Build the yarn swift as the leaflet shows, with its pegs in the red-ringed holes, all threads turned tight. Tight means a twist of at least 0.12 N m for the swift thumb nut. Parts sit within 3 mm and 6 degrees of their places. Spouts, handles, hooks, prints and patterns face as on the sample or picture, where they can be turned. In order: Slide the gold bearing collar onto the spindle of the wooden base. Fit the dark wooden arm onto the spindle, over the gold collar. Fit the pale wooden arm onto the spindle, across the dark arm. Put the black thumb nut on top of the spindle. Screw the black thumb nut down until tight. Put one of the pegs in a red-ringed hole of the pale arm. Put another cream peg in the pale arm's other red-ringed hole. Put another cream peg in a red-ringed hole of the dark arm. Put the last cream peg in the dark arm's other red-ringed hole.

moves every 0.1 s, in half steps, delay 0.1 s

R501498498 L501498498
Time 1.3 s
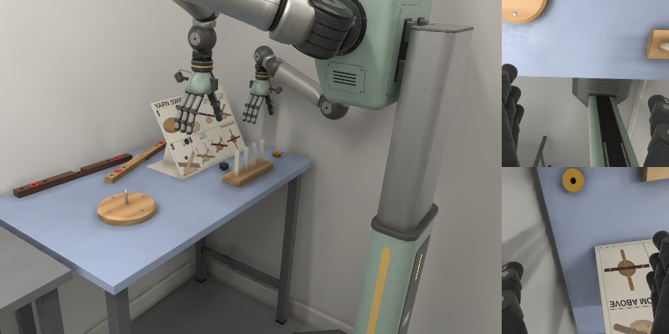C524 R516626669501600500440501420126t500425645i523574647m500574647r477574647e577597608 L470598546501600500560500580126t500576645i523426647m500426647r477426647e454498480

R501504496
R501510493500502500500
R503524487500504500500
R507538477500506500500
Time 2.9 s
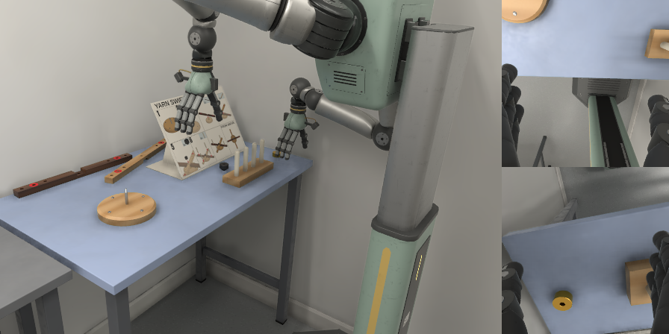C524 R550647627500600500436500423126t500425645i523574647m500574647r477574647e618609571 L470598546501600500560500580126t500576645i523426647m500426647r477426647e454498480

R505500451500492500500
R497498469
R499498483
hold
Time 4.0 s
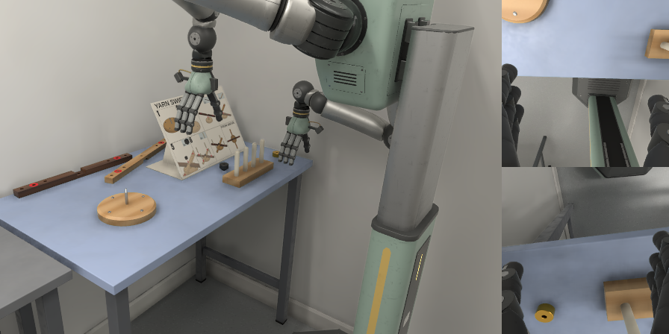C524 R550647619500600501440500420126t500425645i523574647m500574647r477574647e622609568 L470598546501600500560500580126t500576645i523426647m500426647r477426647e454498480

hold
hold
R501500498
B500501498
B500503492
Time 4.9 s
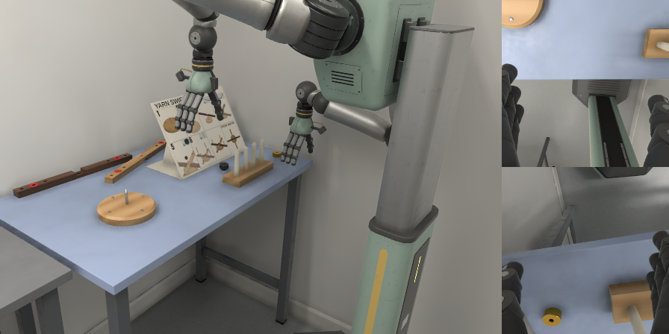C524 R554647619500600500436500423126t500425645i523574647m500574647r477574647e623609565 L470598549501600500564500577126t500576645i523426647m500426647r477426647e451498484

B501518453
B502521446
B502523441
B502525435
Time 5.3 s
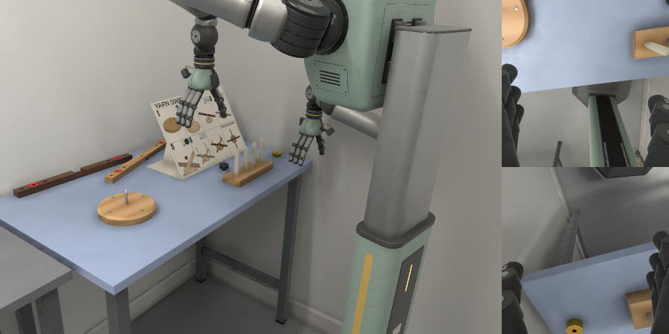C524 R563647617500600501426500433126t500425645i523574647m500574647r477574647e624609553 L471598560501600499574500567126t500576645i523426647m500426647r477426647e443498498

B502527430
B503528426
B503529423
B503530421
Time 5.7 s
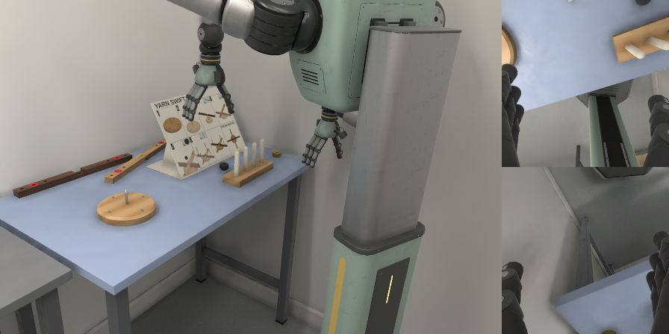C524 R576647611500600501414500450126t500425645i523574647m500574647r477574647e623609536 L474598575500600499587500550126t500576645i523426647m500426647r477426647e434498520

B503531420
B504532419
B504532419
B503531418
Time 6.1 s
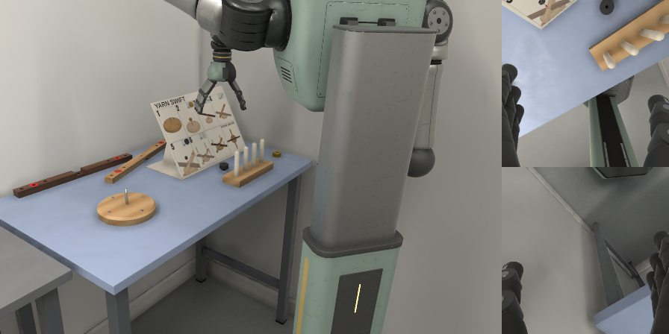C524 R591647600500600501403500475126t500425645i523574647m500574647r477574647e614609513 L483598593500600499597500525126t500576645i523426647m500426647r477426647e430498555

B503530420
B503530422
B503529426
B502527429
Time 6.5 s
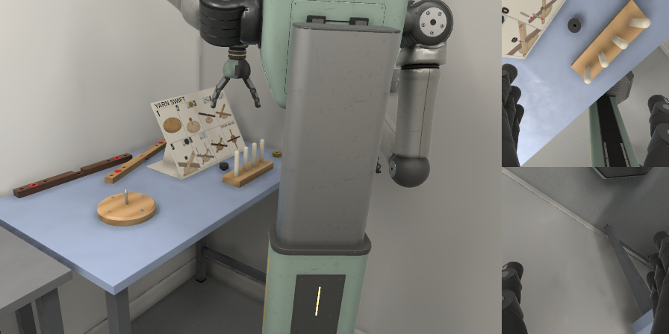C524 R602647588500600500400500499126t500425645i523574647m500574647r477574647e603609498 L495598607500600499600500501126t500576645i523426647m500426647r477426647e434498582

B502525435
B502523440
B502521446
B502518452
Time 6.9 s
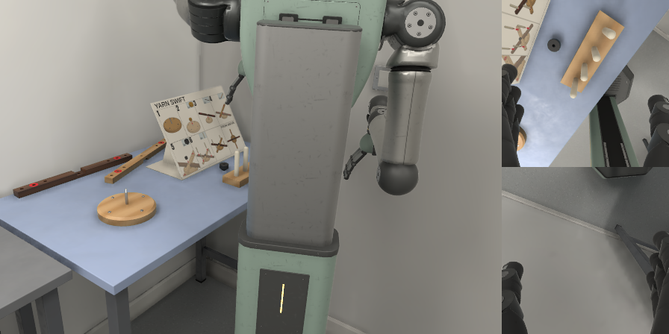C524 R607647577500600500401500517126t500425645i523574647m500574647r477574647e595609489 L505598614500600499599500483126t500576645i523426647m500426647r477426647e440498598

B501516459
B501513467
B500510475
B500507482
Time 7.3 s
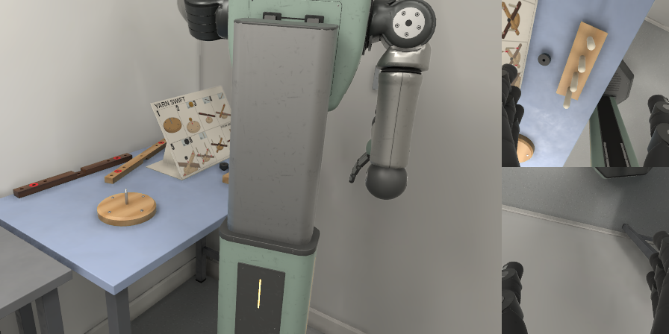C524 R610647569500600500404500529126t500425645i523574647m500574647r477574647e586609483 L514598619500600499596500470126t500576645i523426647m500426647r477426647e447498611

B500504490
hold
hold
hold
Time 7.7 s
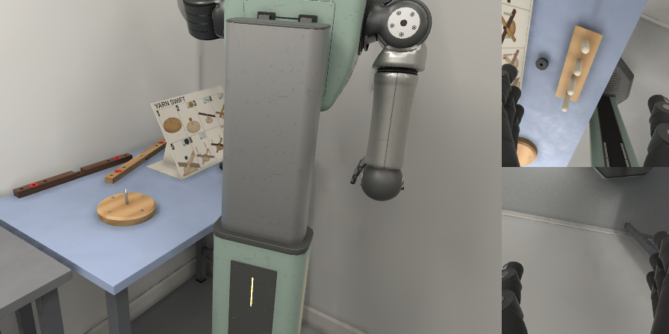C524 R610647566501600500405500533126t500425645i523574647m500574647r477574647e584609482 L516598620500600499594500467126t500576645i523426647m500426647r477426647e449498615

hold
hold
L500502500500498500500t500498500i500502500m500502500r500502500
L503504503500496500500t500495500i500505500m500505500r500505500
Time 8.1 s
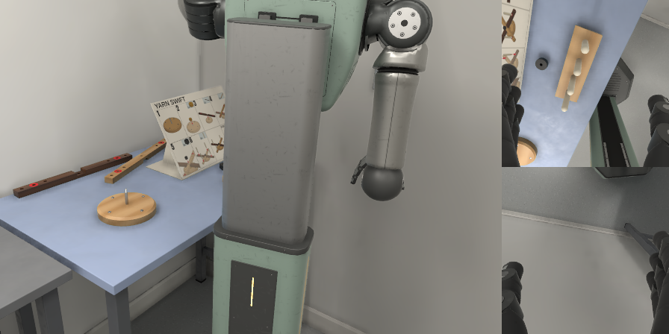C524 R610647566501600500405500533126t500425645i523574647m500574647r477574647e584609482 L516598620500600499595500468126t500575645i523426647m500426647r477426647e449498615

L506510508500494500500t500492500i500508500m500508500r500508500
L507516514500490500500t500490500i500510500m500510500r500510500
L509520521500486500500t500490500i500510500m500510500r500510500
L515522526500482500500t500491500i500510500m500510500r500510500
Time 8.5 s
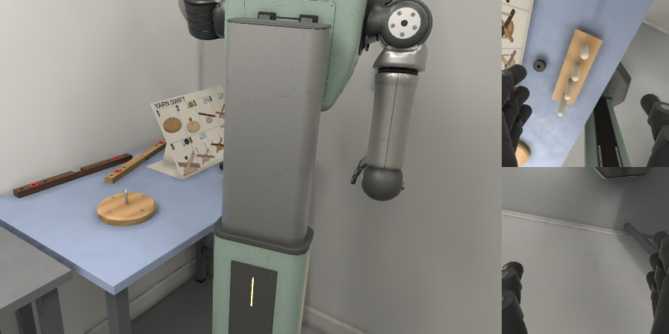C524 R611647566500600500405500533126t500425645i523574647m500574647r477574647e584609482 L518602623500600499597500475109t500565645i523438647m500438647r477438647e451501616

L518526531503478500500t500493500i500511500m500511500r500511500
L518530534503478500500t500494500i500511500m500511500r500511500
L519530537500478500500t500494500i500511500m500511500r500511500
L519530540500476500500t500493500i500511500m500511500r500511500
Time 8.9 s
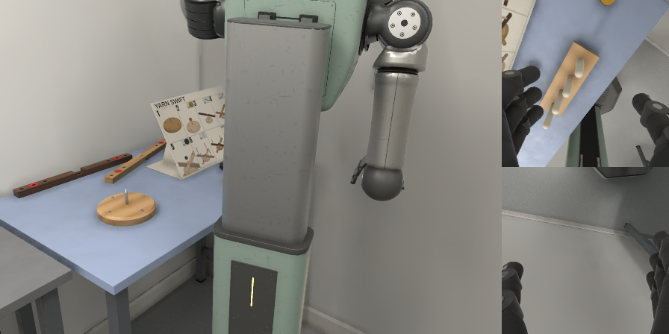C524 R610647566501600500405500533126t500425645i523574647m500574647r477574647e584609482 L522608631500600499600500491089t500557646i523451647m500451647r477451647e457505618

L519532540501476498500t500492499i500511500m500511500r500511500
L520536541501476498500t500491499i500512500m500512500r500512500
L520538541501478498500t500490500i500505500m500505500r500505500
L520540541502478501500t500490500i500505500m500505500r500505500
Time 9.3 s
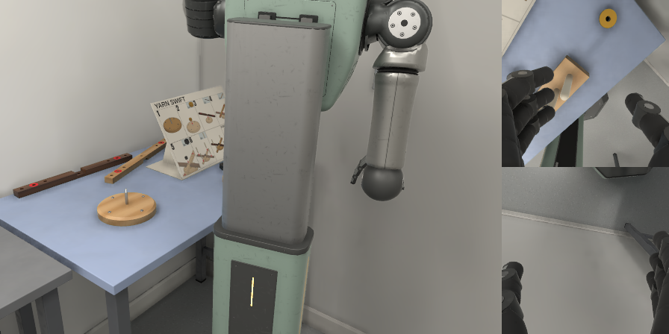C524 R610647566501600500405500533126t500425645i523574647m500574647r477574647e584609482 L526617641500600499600500509068t500549645i523463647m500463647r477463647e463511621

L522544539502478501500t500490500i500504500m500504500r500504500
L520546538501478498500t500490500
L517548535501480498500t500497499
L516550534503480500500t500486498i500508499m500508499r500508499
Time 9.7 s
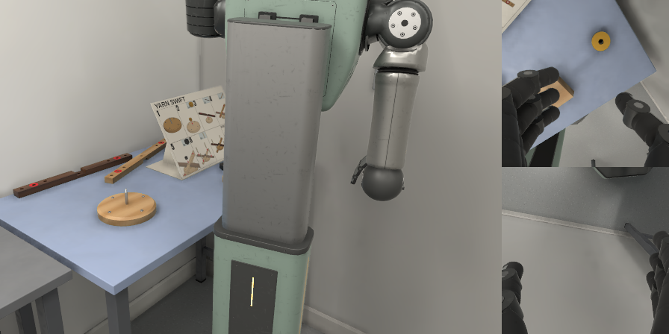C524 R611647566500600500405500533126t500425645i523574647m500574647r477574647e584609482 L530627650500600499597500526055t500539645i523466647m500466647r477466647e472519622

L515552531503482500500t500498500i500500499m500500499r500500499
L514554527501484498500t500496500i500501500m500501500r500501500
L510554519501486498500t500502500i500497500m500497500r500497500
L507550514502488501500t500501500
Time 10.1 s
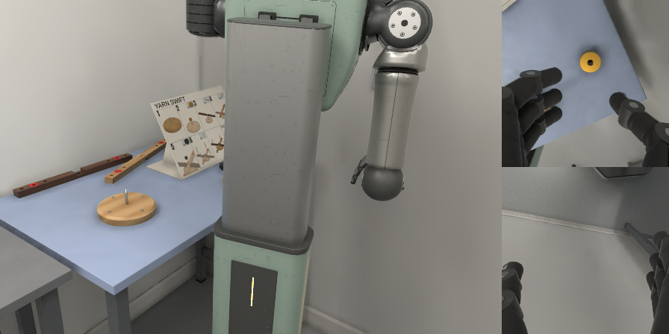C524 R611647566500600500405500533126t500425645i523574647m500574647r477574647e584609482 L533638656500600499593500536048t500534645i523468646m500468646r477468646e478526622

L504542508502492501500
L502536504501494498500i500499500m500499500r500499500
L500528500
L500520500
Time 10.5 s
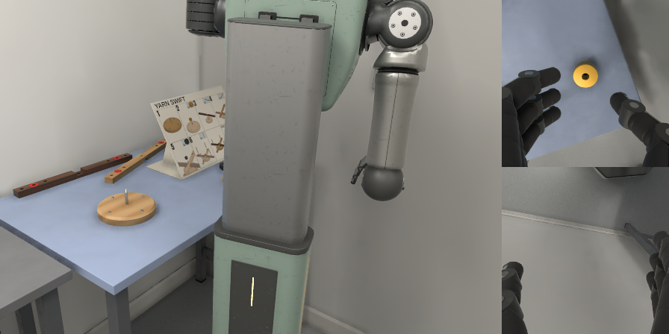C524 R611647566500600500405500533126t500425645i523574647m500574647r477574647e584609482 L534648658500600500591500542050t500535645i523467646m500467646r477467646e483534621

L500514497
L498508499
hold
L500500497
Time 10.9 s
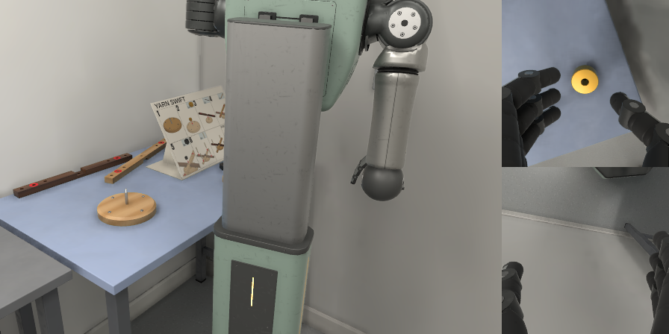C524 R611647566500600500405500533126t500425645i523574647m500574647r477574647e584609482 L534651658500600500591500542050t500535645i523467646m500467646r477467646e484537620

hold
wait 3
L498496496
hold
hold
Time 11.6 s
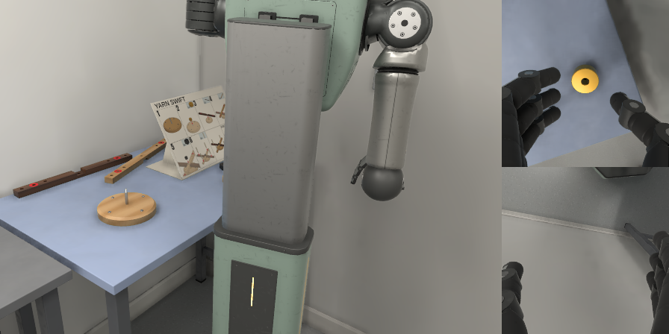C524 R611647566500600500405500533126t500425645i523574647m500574647r477574647e584609482 L534651658500600500591500542050t500535645i523467646m500467646r477467646e484536621

hold
L498504499
L498514499500498500500
L500526497
L500534497
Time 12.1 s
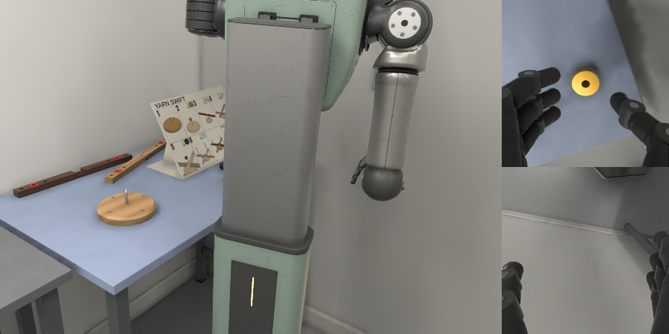C524 R611647566500600500405500533126t500425645i523574647m500574647r477574647e584609482 L534653658500600500590500543050t500535645i523467646m500467646r477467646e484538620

L498534499502500501500
L497530497t500499500i500501500m500501500r500501500
L500520497t500495500i500505500m500505500r500505500
L500512497t500492500i500508500m500508500r500508500
